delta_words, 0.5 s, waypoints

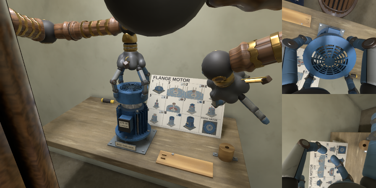R 355 278 630, 54 57 62, -68 73 -8, 22, tips 0 -21 163, 146 0 158, 0 21 163, -146 0 157. L -48 296 749, -1 100 -1, -78 -1 -62, 148, tips 0 85 179, 83 0 179, 0 -82 179, -85 0 179. Base. Camera 569, -1 39 92, 100 2 0

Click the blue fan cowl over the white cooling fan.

R right 0t500500500i499500501r500500501 L left 1 down 21 tipaway 1 close 15t500466497i451500492m500548492r550500493 B500500500
